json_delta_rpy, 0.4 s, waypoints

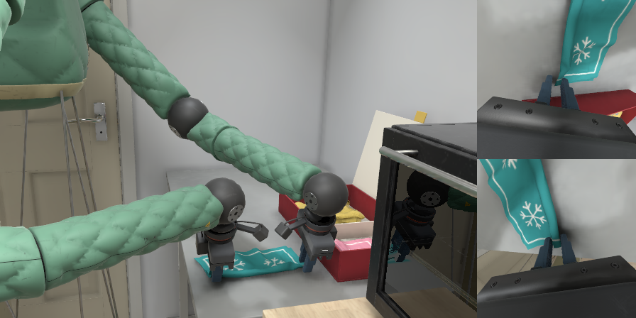R 413 -265 25, 4 37 -93, -9 -92 -38, 18. L 621 -285 25, 4 37 -93, 9 92 38, 18. Base. Camera 199 -1071 506, 30 92 -26, 95 -31 1

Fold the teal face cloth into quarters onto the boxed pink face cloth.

{"right": {"position": {"x": -2.0, "y": -12.2, "z": 32.6}, "rotation": {"roll": -5.8, "pitch": 0.7, "yaw": 0.0}}, "left": {"position": {"x": -1.7, "y": -11.9, "z": 32.9}, "rotation": {"roll": -5.7, "pitch": 0.6, "yaw": 0.0}}}
